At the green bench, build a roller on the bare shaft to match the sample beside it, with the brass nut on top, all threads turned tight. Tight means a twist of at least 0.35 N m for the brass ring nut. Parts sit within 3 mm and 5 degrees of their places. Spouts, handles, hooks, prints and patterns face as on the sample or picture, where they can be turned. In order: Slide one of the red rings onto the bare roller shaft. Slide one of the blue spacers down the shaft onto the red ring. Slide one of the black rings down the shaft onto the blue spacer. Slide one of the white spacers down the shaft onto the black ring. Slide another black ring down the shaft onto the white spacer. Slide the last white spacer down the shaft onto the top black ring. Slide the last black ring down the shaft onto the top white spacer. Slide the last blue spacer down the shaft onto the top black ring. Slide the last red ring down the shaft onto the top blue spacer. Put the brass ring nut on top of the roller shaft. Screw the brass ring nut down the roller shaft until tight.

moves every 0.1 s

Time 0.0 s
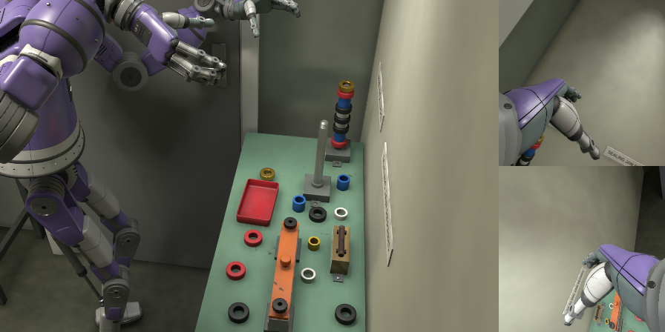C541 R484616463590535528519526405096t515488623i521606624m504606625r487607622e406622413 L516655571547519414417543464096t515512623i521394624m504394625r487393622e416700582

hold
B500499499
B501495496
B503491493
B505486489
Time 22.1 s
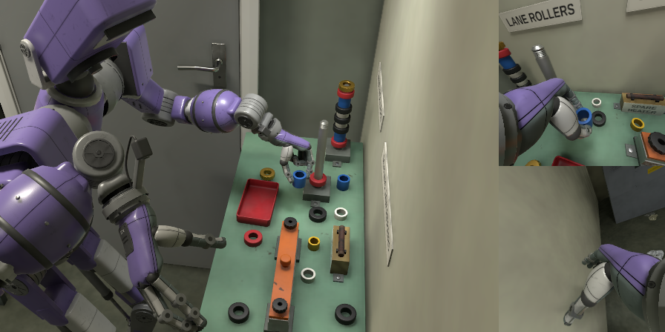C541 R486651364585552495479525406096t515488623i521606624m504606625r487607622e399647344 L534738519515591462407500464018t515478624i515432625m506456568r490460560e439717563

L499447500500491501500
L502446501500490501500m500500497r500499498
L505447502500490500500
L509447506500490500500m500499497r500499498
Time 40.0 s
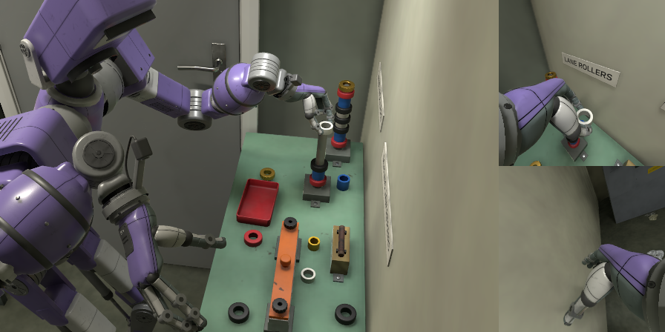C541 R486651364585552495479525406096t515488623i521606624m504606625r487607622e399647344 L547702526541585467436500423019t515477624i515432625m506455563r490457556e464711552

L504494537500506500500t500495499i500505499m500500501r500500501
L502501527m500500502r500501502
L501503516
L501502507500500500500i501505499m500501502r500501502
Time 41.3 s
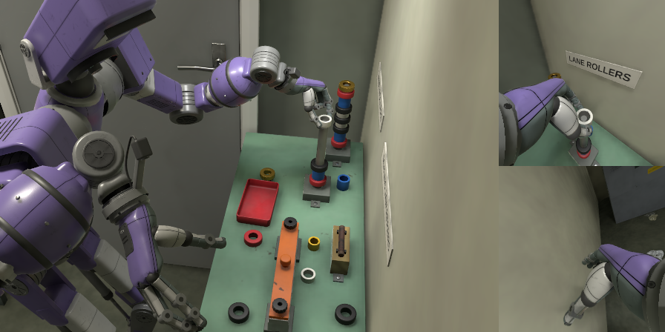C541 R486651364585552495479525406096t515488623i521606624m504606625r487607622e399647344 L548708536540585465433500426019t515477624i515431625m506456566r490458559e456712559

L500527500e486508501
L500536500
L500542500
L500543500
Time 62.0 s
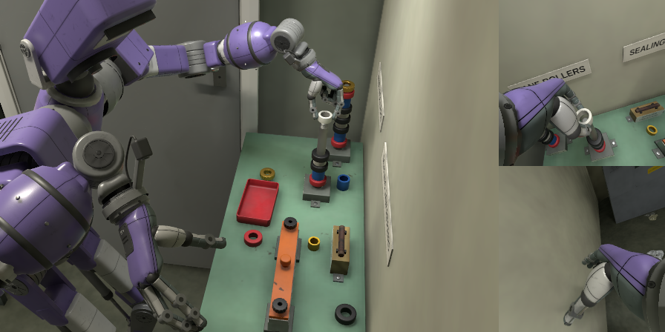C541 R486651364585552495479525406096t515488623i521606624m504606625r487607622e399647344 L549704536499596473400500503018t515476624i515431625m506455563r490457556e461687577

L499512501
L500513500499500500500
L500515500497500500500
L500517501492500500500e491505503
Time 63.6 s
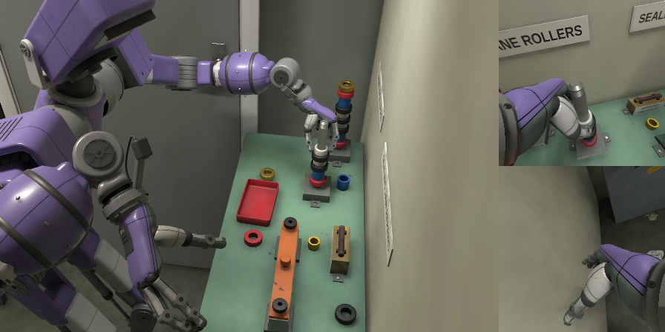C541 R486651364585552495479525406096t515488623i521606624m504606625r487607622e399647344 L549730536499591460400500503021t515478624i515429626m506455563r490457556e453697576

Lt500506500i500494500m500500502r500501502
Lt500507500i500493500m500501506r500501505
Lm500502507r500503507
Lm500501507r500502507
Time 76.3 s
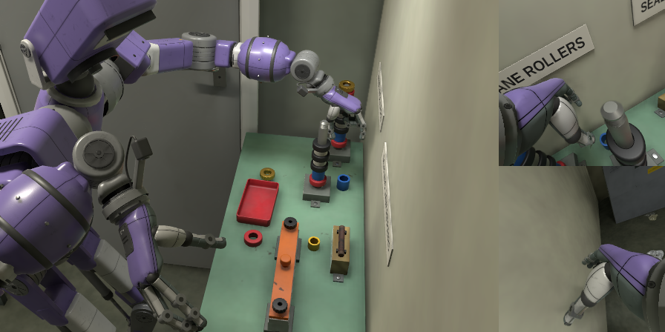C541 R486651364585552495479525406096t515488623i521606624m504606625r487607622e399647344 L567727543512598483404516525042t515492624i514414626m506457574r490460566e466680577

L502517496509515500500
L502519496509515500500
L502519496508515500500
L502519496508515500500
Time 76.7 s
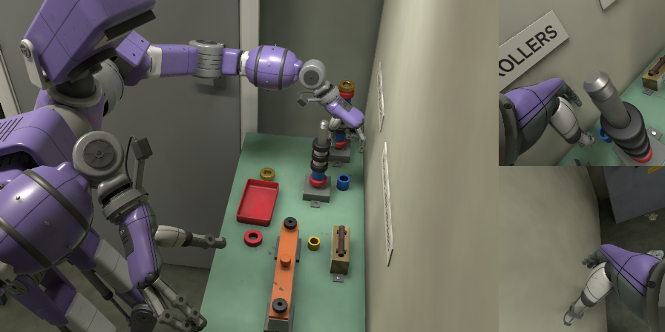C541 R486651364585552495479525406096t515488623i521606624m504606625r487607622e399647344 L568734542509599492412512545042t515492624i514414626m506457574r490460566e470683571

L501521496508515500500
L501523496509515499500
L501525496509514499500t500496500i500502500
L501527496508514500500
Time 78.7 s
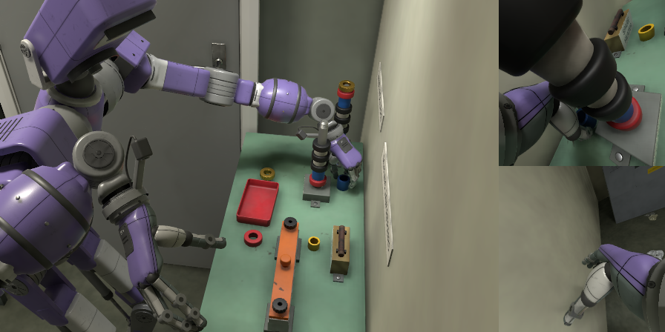C541 R486651364585552495479525406096t515488623i521606624m504606625r487607622e399647344 L568763540509599508432500573024t515481624i515427626m506457574r490460566e480693553

Lt500496500i500506500
Lt500496500i500507500
Lt500496500i500506500
Lt500498499i500504499
Lt501493499i501507498m500500498r500500498
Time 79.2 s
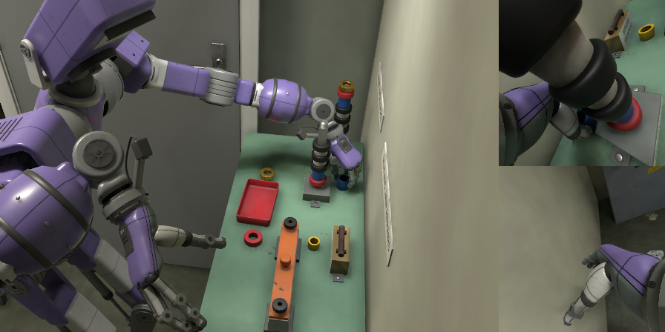C541 R485651364585552495479525406096t515488623i521606624m504606625r487607622e399647344 L568763540509599508432500573020t515479625i515432626m506457574r490460566e480693553

Lt501488498i501511497m500500497r500500497
L500496501t501487498
L499486502t501486497i502512497m500500497r500500497
L497475506m500500497r500500497
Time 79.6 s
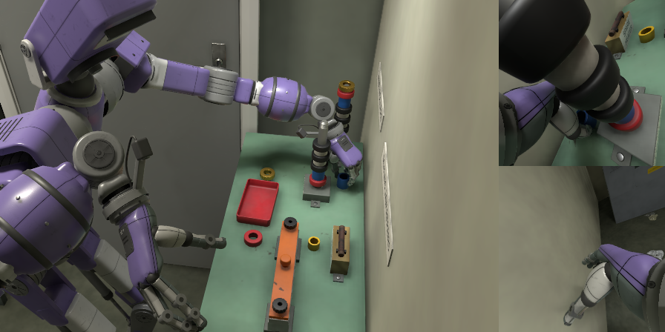C541 R486652364585553495479525406096t515488623i521606624m504606625r487607622e399647344 L568762540509599508432500573018t515478625i515433626m507457572r490460563e479692555

L494464512500498500500i502513497m500500497e488483530
L491456516500495500500t501488498m500500497r500500497
L490454518500489500500
L489456518500484500500m500500497r500499497
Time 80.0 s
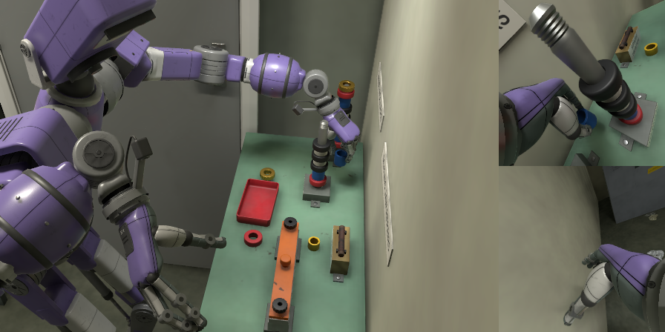C541 R486651364585552495479525406096t515488623i521606624m504606625r487607622e399647344 L565743547509599510426500567018t515478625i515433626m507457568r490459559e472684569

L489460516499483500500
L490463514499483501500t501487497m500500497r500499498
L491464514500482501500
L491466512500481500500m500499498r500499498
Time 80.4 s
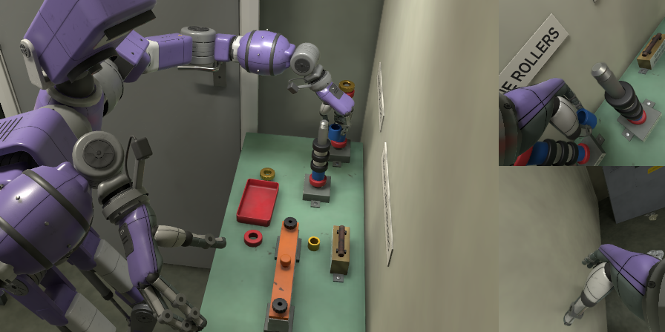C541 R486651364585552495479525406096t515488623i521606624m504606625r487607622e399647344 L560726554506599511411500545018t515478624i515433626m507457564r490458557e465676579

L491466509499482500500
L490466506499482500500
L490465502500482501500
L490465494500482501500
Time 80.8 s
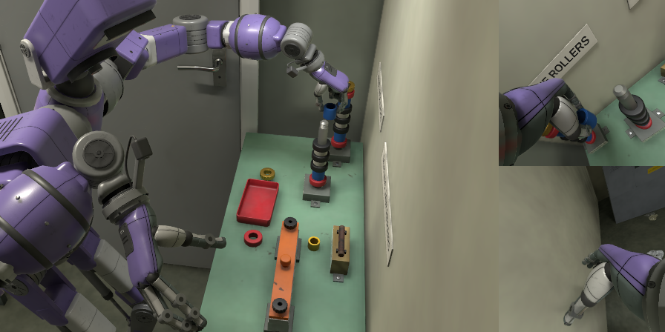C541 R485651364585552495479525406096t515488623i521606624m504606625r487607622e399647344 L556710556503599512402500519019t515478624i515433626m507456563r490458556e461670583

L491467482500482501500
L491471471500482500500
L491479462500484500500e520499486
L492490461500487501500e521501484
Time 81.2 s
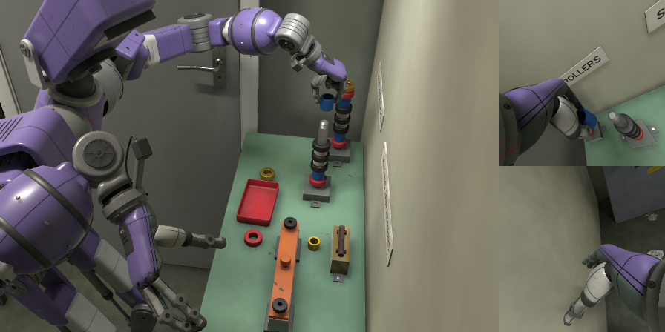C541 R485651364585552494479525406096t515488623i521606624m504606625r487607622e399647344 L551698545500599512400501492019t515478624i515433626m507456563r490458556e467669579

L494499468
L495504479
L497503491500500500500
hold
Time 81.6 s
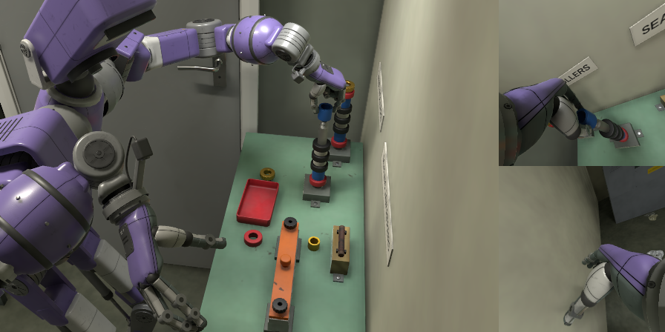C541 R486651364585553495479525406096t515488623i521606624m504606625r487607622e399647344 L549698535499599512401500486019t515478624i515433626m507456563r490458556e471670575

hold
hold
L501505500
L502510501
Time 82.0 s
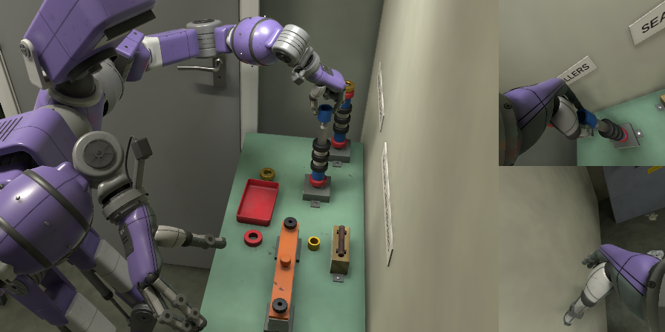C541 R485651364585552495479525406096t515488623i521606624m504606625r487607622e399647344 L549700535498599512401500486019t515478624i515433626m507456563r490458556e471671575

L501512501
L501512500
L500514500
L500517500499500500500
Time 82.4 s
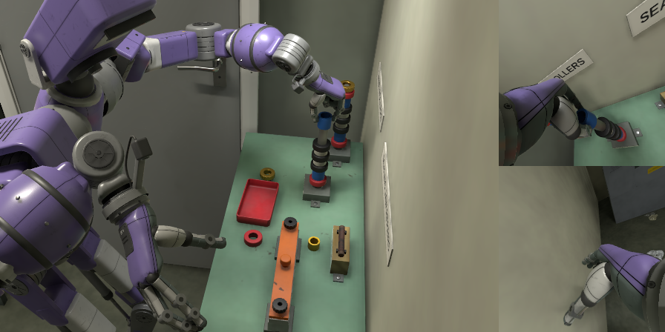C541 R486651364585552495479525406096t515488623i521606624m504606625r487607622e399647344 L549706535498599512401500486019t515478624i515433626m507456563r490458556e470673576

L500515501495500499500
L500513502491500499500
L499510503488500498500
L499507503486500498500
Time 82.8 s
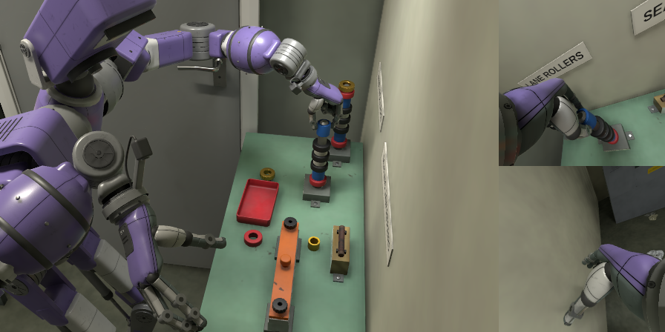C541 R486651364585552495479525406096t515488623i521606624m504606625r487607622e399647344 L549711536500600500401500486019t515478624i515433626m507456563r490458556e466674579

L500505502485500498500
L500506502486499498500
L500506503486499498500
L500507503486500498500
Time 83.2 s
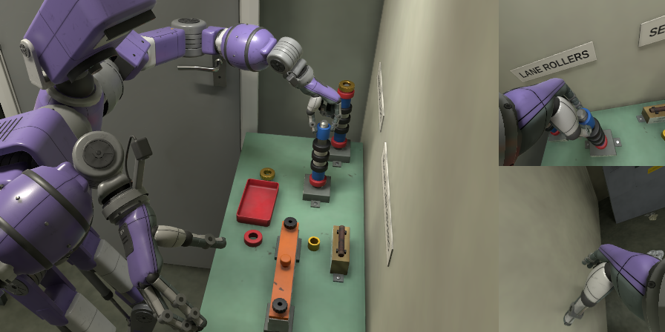C541 R486651364585552495479525406096t515488623i521606624m504606625r487607622e399647344 L549713536503598478401500485019t515478624i515433626m507456563r490458556e460674583

L500508502488500498500
L500509502492500498500
L500509501496500499500
L500508500t501490499i501509498
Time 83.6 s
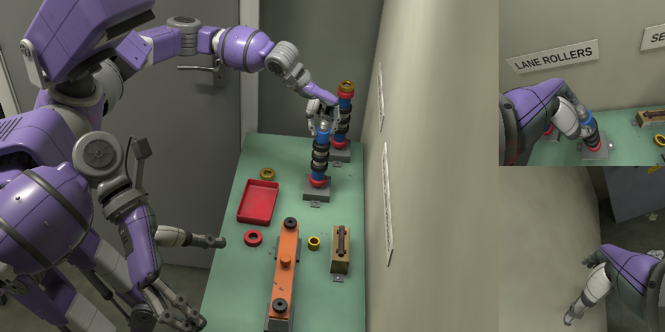C541 R485651364585552495479525406096t515488623i521606624m504606625r487607622e399647344 L549717536505594466401500486019t515478624i515433626m507456563r490458556e456674585

Lt500497499i500503499
Lt500501500i500499500
Lt500501500i500499500
Lt500502500i500498500
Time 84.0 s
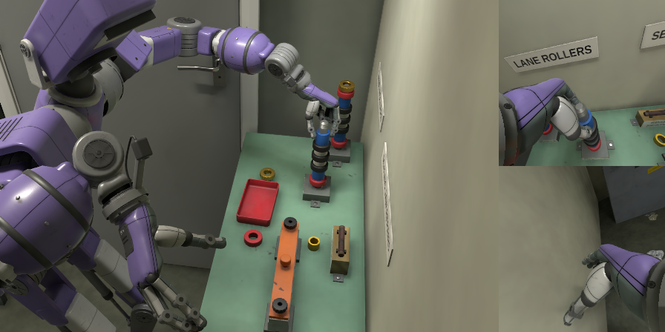C541 R486651364585552495479525406096t515488623i521606624m504606625r487607622e399647344 L549718536505594466401500486022t514480624i515431626m507456563r490458556e456674585

Lt500502500i500498500
Lt500505500i500493500m500500502r500501502
Lt500507500i500490500m500501506r500501505
Lt500505500m500500506r500502508
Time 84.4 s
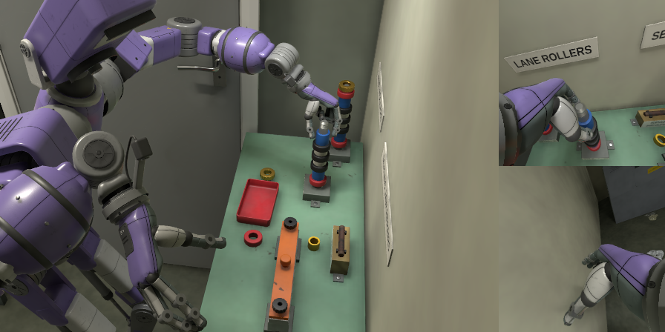C541 R486651364585552495479525406096t515488623i521606624m504606625r487607622e399647344 L549718536505594466401500486029t514484625i515425626m507456565r490458557e456674585

Lt501502500m500500506r500502506
Lm500500505r500501505
L499500504t501499500m500500504r500500503
L495499512
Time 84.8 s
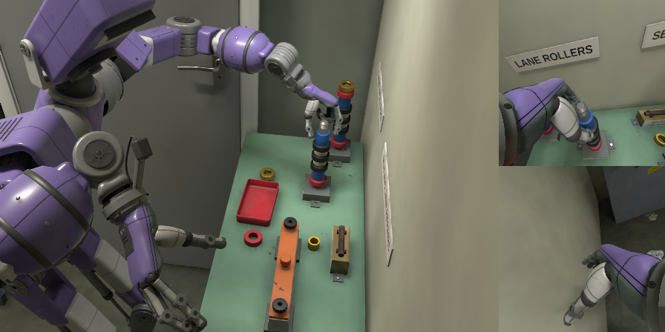C541 R486652363585553495479525406096t515488623i521606624m504606625r487607622e399647344 L549718537505594466401500486033t515486624i515421626m507456573r490460565e456674585

L487498519m499500502
L474499524500502500500r500500501
L464503519500505500500
L458508502499508500500
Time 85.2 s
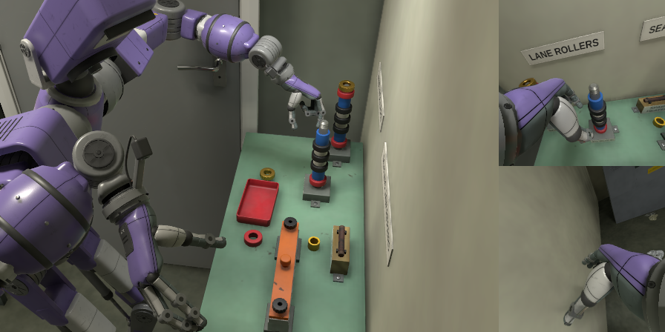C541 R485651364585552495479525405096t515488623i521606624m504606625r487607622e399647344 L537719545504594466400501490032t515486624i515420626m506456574r490460566e445664591

L458513486498510501500
L464518473498512501500
L471522465499514501500t500504500i500496500
L475524462499515501500t500508500i500493500
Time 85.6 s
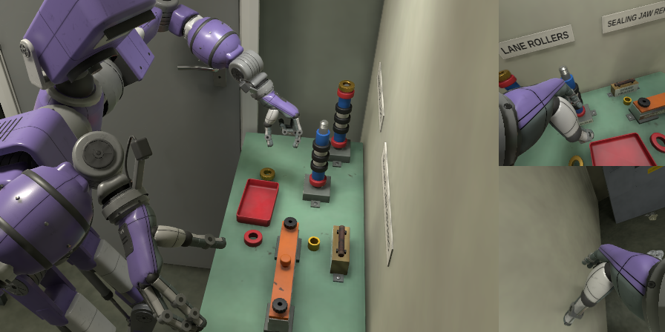C541 R485651363585552495479525406096t515488623i521606624m504606625r487607622e399647344 L523725535497593464400500507033t515486624i515420626m506456574r490460566e439658593

L477525460498515501500t500507500
L477525460498515501500
L478525461498515500500
L480525461498515500500e513524492
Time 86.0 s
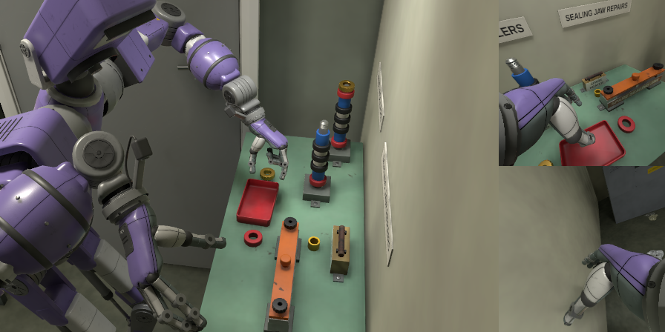C541 R485651364585552495479525406096t515488623i521606624m504606625r487607622e399647344 L511738515487592463405500532043t515493624i515414626m506456575r490460566e443668591

L481526459499515501500
L485525457499513500500
L488525458499511500500
L492526460499509501500
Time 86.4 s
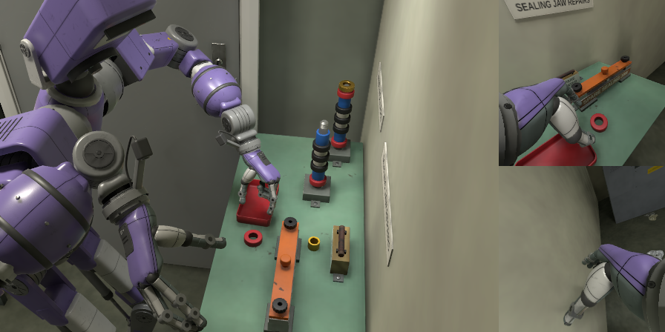C541 R485651364585553495479525406096t515488623i521606624m504606625r487607622e399647344 L504749497480592465413500550043t515493624i515414626m506456575r490460566e450682585

L496525467499506500500
L498522479
L499517490500501500500
L499508497
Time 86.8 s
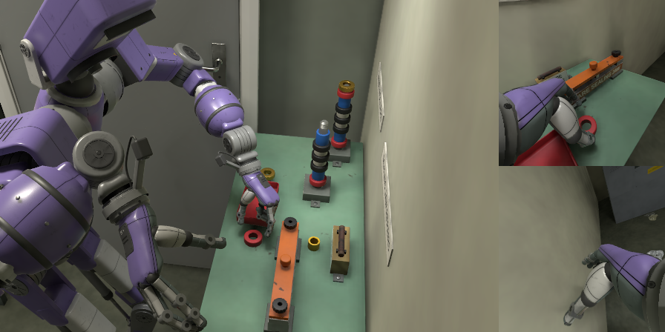C541 R485651364585553495479525406096t515488623i521606624m504606625r487607622e399647344 L504758489478591466416500554043t515493624i515414626m506456575r490460566e454692578

L500502499
hold
hold
hold
L500506501
